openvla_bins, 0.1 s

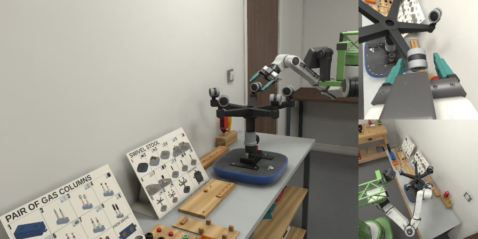R 437 -191 1817, -73 65 -21, -67 -60 44, 78. Base. Camera 729, -6 -97 -25

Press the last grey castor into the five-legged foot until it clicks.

135 122 130 128 128 128 210 128 128 128
